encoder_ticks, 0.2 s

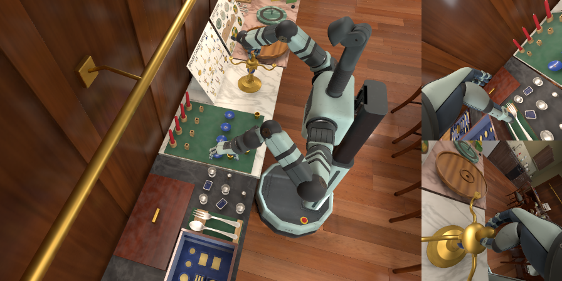R joints 136 -7 -19 93 30 -59 92, 453 -395 225, 0 0 -100, -62 -79 0, 22, tips 11 21 104, 20 55 105, 7 57 105, -8 34 50. L joints 170 70 47 115 84 -11 -50, 424 369 354, 0 0 -100, -100 -1 0, 81, tips 13 10 103, 18 -89 104, 3 -89 105, -11 -90 102. Torso joints 716. Base. Camera 295 947 1344, 17 -53 -83, -96 -27 -2
3595,1968,1830,3109,2388,1374,3097,22,11,21,104,20,55,105,7,57,105,-8,34,50,3986,2848,2587,3352,2998,1919,1477,81,13,10,103,18,-89,104,3,-89,105,-11,-90,102,716,0,0,2048

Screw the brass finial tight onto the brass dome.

3569,1986,1830,3058,2417,1299,3145,7,17,54,90,17,37,98,5,39,97,-8,34,49,3987,2849,2587,3352,2999,1919,1477,81,13,10,103,18,-89,104,3,-89,105,-11,-90,102,716,0,0,2048
